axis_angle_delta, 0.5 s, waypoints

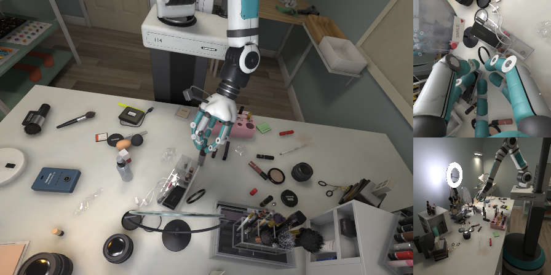R 525 152 209, 57 -25 -79, -54 61 -58, 24, tips 0 -20 147, 19 -6 147, 12 16 147, -11 16 147, -19 -6 147. Base. Camera 837 112 661, -60 8 -80, -6 99 14

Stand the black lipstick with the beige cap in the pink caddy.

position: 8.4 -13.9 0.4; rotation: 0.16 0.07 -0.98 28.7; gripper: 2.4; thumb: 0.0 0.0 0.0; index: 0.0 0.0 0.0; middle: 0.0 0.0 0.0; ring: 0.0 0.0 0.0; little: 0.0 0.0 0.0
